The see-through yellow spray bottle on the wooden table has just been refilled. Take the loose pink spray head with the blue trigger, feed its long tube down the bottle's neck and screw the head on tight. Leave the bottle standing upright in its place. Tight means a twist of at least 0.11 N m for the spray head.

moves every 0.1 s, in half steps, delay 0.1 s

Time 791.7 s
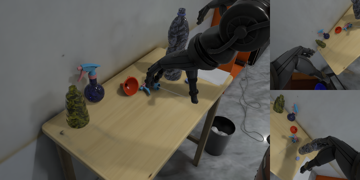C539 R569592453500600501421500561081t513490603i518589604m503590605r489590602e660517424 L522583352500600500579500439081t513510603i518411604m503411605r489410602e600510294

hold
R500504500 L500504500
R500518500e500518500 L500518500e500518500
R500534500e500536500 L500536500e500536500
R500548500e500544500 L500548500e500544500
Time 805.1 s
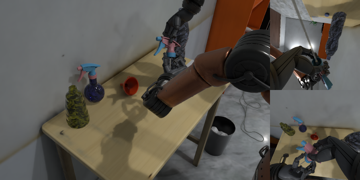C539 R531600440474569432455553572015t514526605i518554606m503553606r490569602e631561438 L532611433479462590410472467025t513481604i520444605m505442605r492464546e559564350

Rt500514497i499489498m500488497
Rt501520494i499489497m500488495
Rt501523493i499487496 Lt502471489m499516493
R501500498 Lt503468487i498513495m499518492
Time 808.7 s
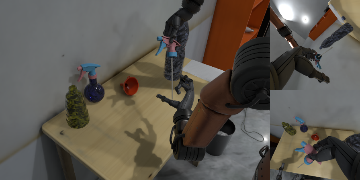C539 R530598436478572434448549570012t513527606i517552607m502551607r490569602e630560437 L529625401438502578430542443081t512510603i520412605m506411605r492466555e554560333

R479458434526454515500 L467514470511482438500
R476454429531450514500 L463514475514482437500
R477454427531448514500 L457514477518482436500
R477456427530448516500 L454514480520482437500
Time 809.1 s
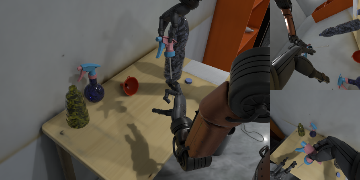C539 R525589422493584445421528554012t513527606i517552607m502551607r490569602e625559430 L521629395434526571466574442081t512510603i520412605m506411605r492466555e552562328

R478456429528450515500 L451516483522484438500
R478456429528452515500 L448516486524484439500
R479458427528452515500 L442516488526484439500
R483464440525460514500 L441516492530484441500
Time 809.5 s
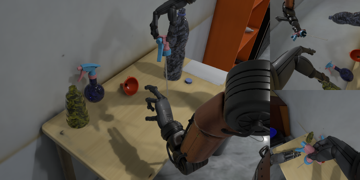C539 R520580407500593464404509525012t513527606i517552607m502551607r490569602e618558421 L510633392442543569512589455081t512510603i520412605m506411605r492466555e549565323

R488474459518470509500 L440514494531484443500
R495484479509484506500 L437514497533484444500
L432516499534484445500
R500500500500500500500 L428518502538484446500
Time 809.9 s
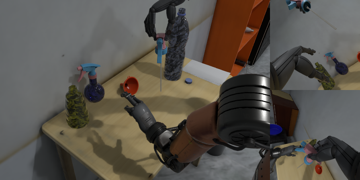C539 R519577401500596472401503511012t513527606i517552607m502551607r490569602e615558417 L496637392453548574553582481081t512510603i520412605m506411605r492466555e547570320

R499500502 L426516503540484447500
L425518505539484449500
L424516507540484451500
L423516511542484452500
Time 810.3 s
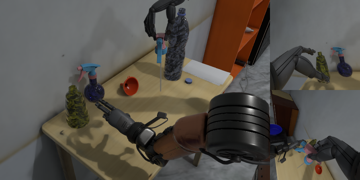C539 R519577402500596472401504511012t513527606i517552607m502551607r490569602e615559417 L479641393461540583582557510081t512510603i520412605m506411605r492466555e543578319

L418518511545484451500
L415518514547482452500
L417518515545482455500
L432514514537486465500
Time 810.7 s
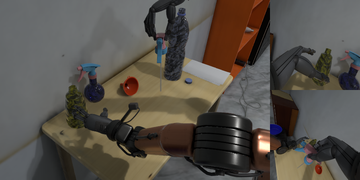C539 R519577402500596472401504511012t513527606i517552607m502551607r490569602e615559417 L461644397463524590592516534081t512510603i520412605m506411605r492466555e540590321

L451510511527488474500
L474504505514492486500
L493500502
L500500500500500500500
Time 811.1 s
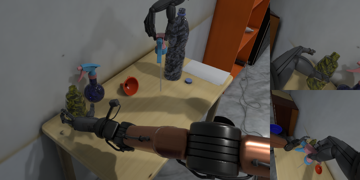C539 R519577402500596472401504511012t513527606i517552607m502551607r490569602e615559417 L454646398460517590591500541081t512510603i520412605m506411605r492466555e540596323

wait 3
Li499498499m499500500r500501505
Li498498499r499500522
Lm498500500r498478543
Lr498447541
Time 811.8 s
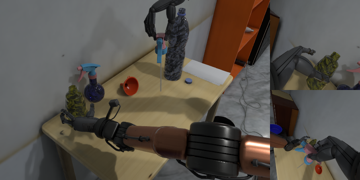C539 R519577402500596472401504511012t513527606i517552607m502551607r490569602e615559417 L454646398460517590591500540081t512510603i519413605m505411605r491469568e540596323

Lr499444525
Lr500466506
Lr500486499
Lr500494499
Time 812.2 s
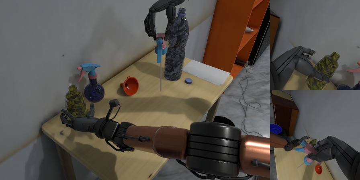C539 R519577402500596472401504511012t513527606i517552607m502551607r490569602e615559417 L454646398460517590591500540081t512510603i518413605m504411605r490415603e540596323

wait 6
Li500498499
hold
hold
L500498500
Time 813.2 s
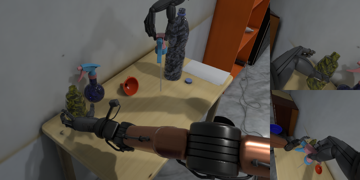C539 R519577402500596472401504511012t513527606i517552607m502551607r490569602e615559417 L454646398460517590591500540081t512510603i518414605m504411605r490410602e540596323

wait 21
L496502516
L489504532
L484506545
L482508547
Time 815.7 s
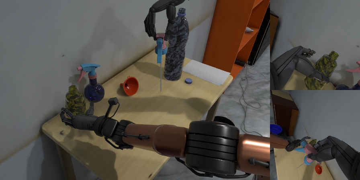C539 R519577402500596472401504511012t513527606i517552607m502551607r490569602e615559417 L452646404460517590592500540081t512510603i518414605m504411605r490410602e540600329

L482506547
L481504544
L484504537
L489502528
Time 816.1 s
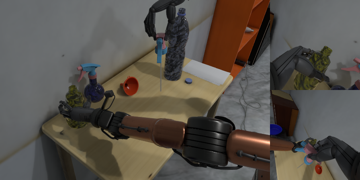C539 R519577402500596472401504511012t513527606i517552607m502551607r490569602e615559417 L449648413460517590592500540081t512510603i518413605m504411605r490410602e543608339

L494500515
hold
hold
hold
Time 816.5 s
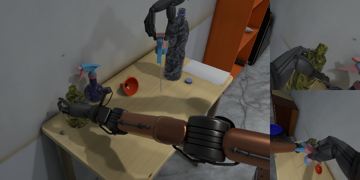C539 R519577402500596472401504511012t513527606i517552607m502551607r490569602e615559417 L447648416460517590592500540081t512510603i518413605m504411605r490410602e544611342

hold
hold
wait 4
Lt500483501i500512500m500513500r500512500
hold
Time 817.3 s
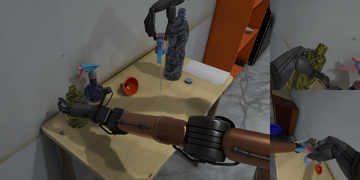C539 R519577402500596472401504511012t513527606i517552607m502551607r490569602e615559417 L447648416460517590592500540081t512510603i518413605m504411605r490410602e543611342

Lt500484501i500511500m500513500r500511500
Lt500487500i500510499m500512500r500511500
Lt500493500i500512500m500512500r500503500
Lt501492500i500503500m500501500r500501500
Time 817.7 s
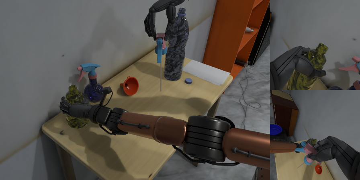C539 R519577402500596472401504511012t513527606i517552607m502551607r490569602e615559417 L447648416460517590592500540053t512493604i518429605m504427605r490422602e544611342

Lt502476497i500507500m500502500r500503500
Lt503462491i499513499m500506499r500505500
Lt503460488i499519497m500510498r500507500
Lt502460487i499522496m500514497
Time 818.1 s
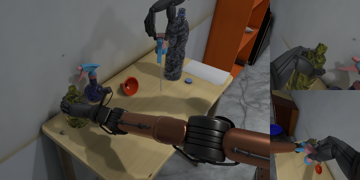C539 R519577402500596472401504511012t513527606i517552607m502551607r490569602e615559417 L447648416460517590592500540048t514489604i518430605m504427605r490422602e544610342

Lr500508500
Lm500513498
Lr501508500
L501496498
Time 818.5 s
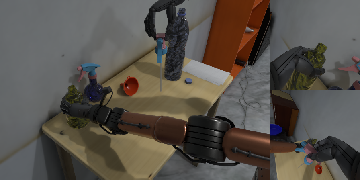C539 R519577402500596472401504511012t513527606i517552607m502551607r490569602e615559417 L447648416460517590591500540046t514488604i517431605m503428605r489422602e543610342

L503488499
L515484500
L539484498
L560490494
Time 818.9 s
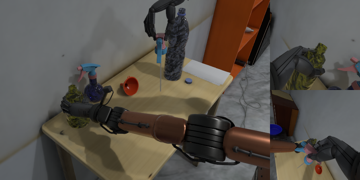C539 R518577402500596472401504511012t513527606i517552607m502551607r490569602e615559417 L450646415460517590591500540046t513488604i517431605m503428605r490422602e542604338

L573494490
L576496491
L576498493
L576498493t502462488
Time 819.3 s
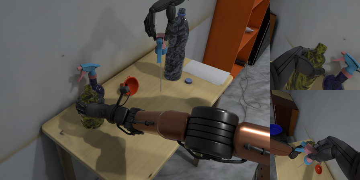C539 R519577402500596472401504511012t513527606i517552607m502551607r490569602e615559417 L465646413460517590591500541046t513488604i517431605m503428605r490422602e541593332

L576498491
L576498491
L576498493e505472498
L576498493
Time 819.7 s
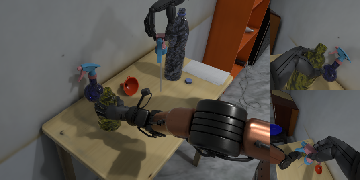C539 R519577402500596472401504511012t513527606i517552607m502551607r490569602e615559417 L482646411460517590591500541046t512488604i517431605m503428605r490422602e542586330

L576498493
L576500493
L574498492
L576498493
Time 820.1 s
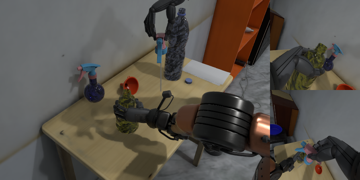C539 R519577402500596472401504511012t513527606i517552607m502551607r490569602e615558417 L498646409460517590591500541046t512488604i517431605m503428605r490422602e543583330

L578500494
L569502493
L554506493
L534508496
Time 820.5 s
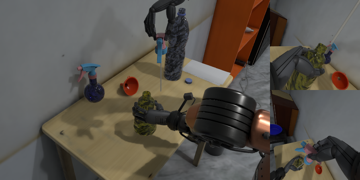C539 R519577402500596472401504511012t513527606i517552607m502551607r490569602e615558417 L514646408460517590591500541046t512488604i517431605m503428605r490422602e543583331

L515510500
L502508501
L500504500
hold
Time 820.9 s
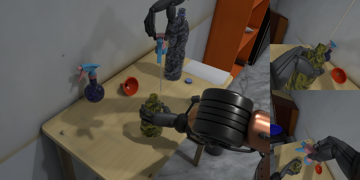C539 R519577402500596472401504511012t513527606i517552607m502551607r490569602e615558417 L517648407460517590591501541046t512488604i517431605m503428605r490422602e543584332

hold
hold
R499504502501498509500
R498508506500496515500
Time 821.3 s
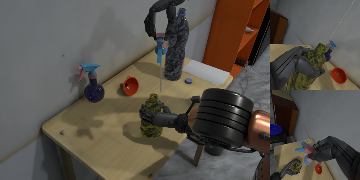C539 R519577401500596472401503511012t513527606i517552607m502551607r490569602e616558419 L517648407460517590591501541046t512488604i517431605m503428605r490422602e543584332

R500518506499498513500
R501528503499498508500
R500534500e514498518 Lt501462487
R500536500
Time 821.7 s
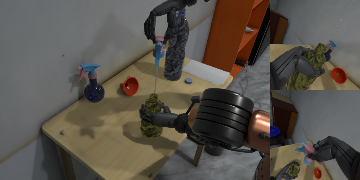C539 R518582402492596472401494509012t513527606i517552607m502551607r490569602e621558425 L517648407460517590591501541046t513488604i517431605m503428605r490422602e543584332

R500544500
R500554500
R499558502
R499558502
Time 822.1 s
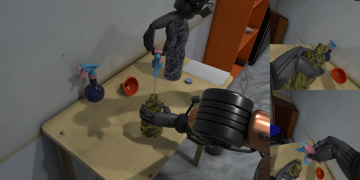C539 R518592402492596472401494509012t513527606i517552607m502551607r490569602e622560428 L517648407460517590591501541046t512488604i517432605m503428605r490422602e543584332

R500560500
R500564500
R500564500
R500562500
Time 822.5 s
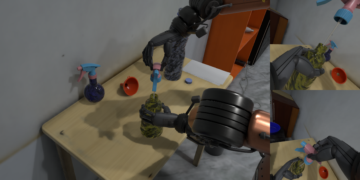C539 R518606402492596472401494509012t513527606i517552607m502551607r490569602e622563431 L517648407460517590591501541046t512488604i517432605m503428605r490422602e543584332

R500554500
R500544500
R500524500
hold
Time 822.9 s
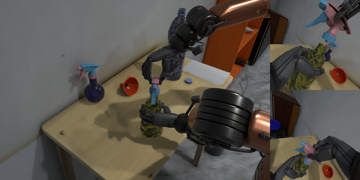C539 R518617402492596472401494509012t513527606i517552607m502551607r490569602e621566433 L517648407460517590591501541046t512488604i517432605m503428605r490422602e543584332

hold
hold
R500502500
R501506498503500499500
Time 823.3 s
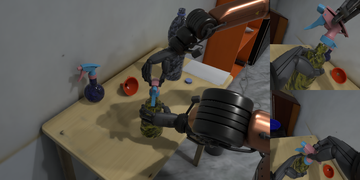C539 R518617402492596472401494509012t513527606i517552607m502551607r490569602e621566433 L517648407460517590591501541046t512488604i518432605m503428605r490422602e543584332

R501508498
R499506497
R500508500
R500510500
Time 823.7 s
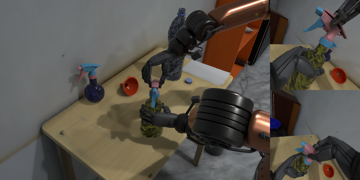C539 R518619402493596473401495509012t513527606i517552607m502551607r490569602e620566432 L517648407460517590591501541046t512488604i518432605m503428605r490422602e543584332

R500512500e499498497
R500512500
R500508500500506500500
R500504500500512500500
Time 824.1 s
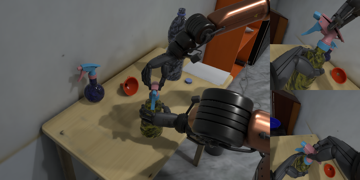C539 R518621402492596473401495509012t513527606i517552607m502551607r490569602e620566432 L517648407460517590591501541046t512488604i517432604m503428605r490422602e543584332

R497504501500524500500
R497504501500534500500
R499502502501536498500
R499502502501536498500 Lt502463488i500520497m501513497r499508500
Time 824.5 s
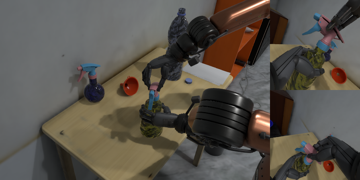C539 R518621402487596475404494528012t513527606i517552607m502551607r490569602e620559425 L517648407460517590591501541046t512488604i517432604m503428605r490422602e543584332

R497502503500534500500
R499500502500530500500
R499500502500518500500
hold
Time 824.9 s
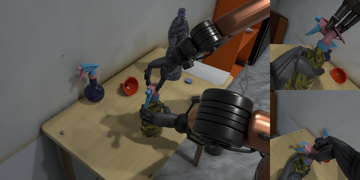C539 R517621402482596478413495549012t513527606i517552607m502551607r490569602e619554418 L517648407460517590591501541046t512488604i518432604m504429605r489422602e543584332

hold
hold
hold
hold
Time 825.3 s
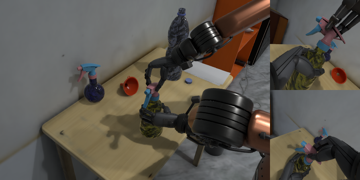C539 R517621403482596478413495550012t513527606i517552607m502551607r490569602e619554418 L517648407460517590591501541046t512488604i518432604m504429605r489422602e543584332

hold
hold
hold
hold
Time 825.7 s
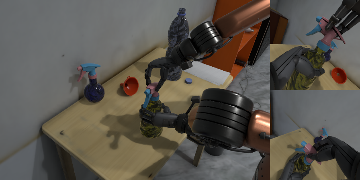C539 R517621403482596478413495550012t513527606i517552607m502551607r490569602e619554418 L517648407460517590591501541046t512488604i518432604m504429605r489422602e543584332

hold
hold
hold
hold
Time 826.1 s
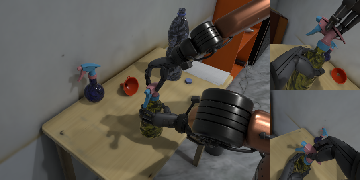C539 R517621403482596478413495550012t513527606i517552607m502551607r490569602e619554418 L517648407460517590591501541046t512488604i518432604m504429605r489422602e543584332

hold
Lt503463488m499512497r500508500
hold
hold
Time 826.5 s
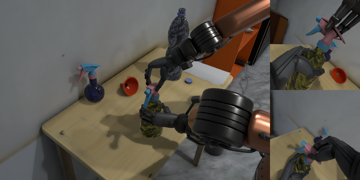C539 R517621403482596478413495550012t513527606i517552607m502551607r490569602e619554418 L517648407460517590591501541046t512488604i518432604m504428605r490422602e543584332

hold
hold
hold
hold
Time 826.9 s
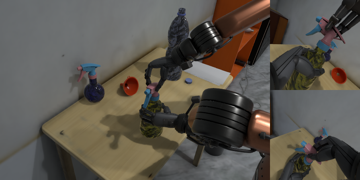C539 R517621403482596478413495550012t513527606i517552607m502551607r490569602e619554418 L517648407460517590591501541046t512488604i518432604m503428605r490422602e543584332

hold
hold
hold
hold
